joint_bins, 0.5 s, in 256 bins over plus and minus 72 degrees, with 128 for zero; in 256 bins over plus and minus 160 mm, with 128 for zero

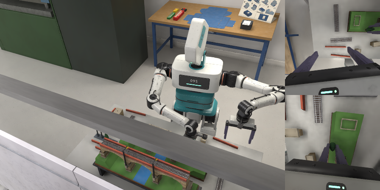R joints 84 0 -93 69 -95 85 -9, 482 52 65, 0 0 -100, 98 -21 0, 25. L joints 107 64 -93 108 101 -99 44, 420 320 222, 0 0 -100, 0 -100 0, 128. Torso joints 359. Base. Camera 1511 195 1444, -70 -30 -64, -33 94 -8

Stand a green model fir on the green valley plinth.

128 128 128 128 128 128 128 80 128 128 128 128 128 128 128 255 128 128 128 128
